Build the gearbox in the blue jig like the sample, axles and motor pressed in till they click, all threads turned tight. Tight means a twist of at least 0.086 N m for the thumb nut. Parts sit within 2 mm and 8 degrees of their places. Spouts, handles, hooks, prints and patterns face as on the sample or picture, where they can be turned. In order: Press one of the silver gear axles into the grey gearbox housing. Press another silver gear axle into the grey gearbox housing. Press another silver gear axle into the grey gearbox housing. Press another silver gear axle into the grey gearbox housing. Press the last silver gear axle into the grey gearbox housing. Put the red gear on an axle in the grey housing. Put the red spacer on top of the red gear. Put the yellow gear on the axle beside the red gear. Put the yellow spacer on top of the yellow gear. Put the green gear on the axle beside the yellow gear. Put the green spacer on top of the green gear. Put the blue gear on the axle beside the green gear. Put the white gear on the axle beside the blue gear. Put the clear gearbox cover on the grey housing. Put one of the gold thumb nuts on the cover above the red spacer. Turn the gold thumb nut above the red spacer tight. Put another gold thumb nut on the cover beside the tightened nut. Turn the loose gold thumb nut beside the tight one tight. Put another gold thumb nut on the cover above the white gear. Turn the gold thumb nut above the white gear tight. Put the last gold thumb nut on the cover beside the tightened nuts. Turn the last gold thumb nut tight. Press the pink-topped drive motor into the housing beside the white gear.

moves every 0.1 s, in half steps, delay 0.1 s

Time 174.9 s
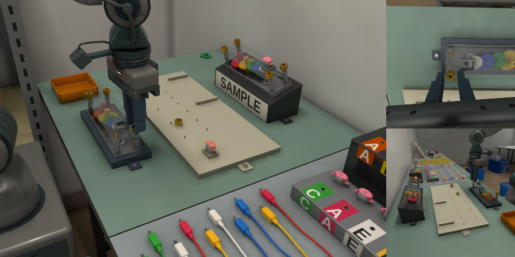C532 R473597407499600501433499574023e395502390

R500500500500376500500
R500500500500376500500
R500500500501374498500
R500500500501374498500e498500493
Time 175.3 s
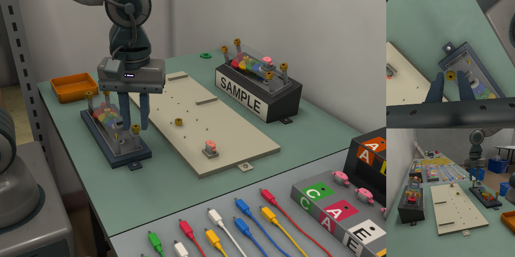C532 R473597407499600500400499494023e396502388

R498502499500374500500
R500502500500376500500
R500502500500384500500
R501500498500424500500
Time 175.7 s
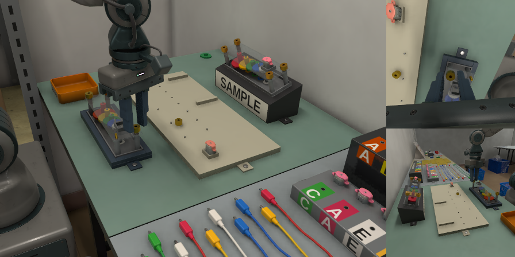C532 R473597407499600501442500418023e396502386

R500500500500470500492
hold
R500500500500500500493
hold
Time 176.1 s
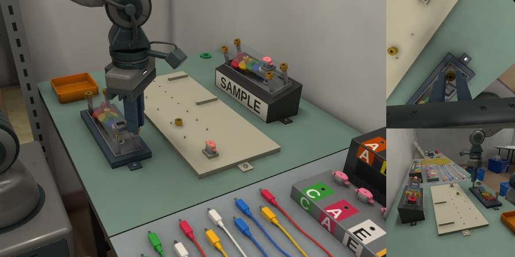C532 R473597407499600500473500404016e397502385

R500500500500508500493
R500500500500550500500
R500500500500596500500
R500500500500620500500
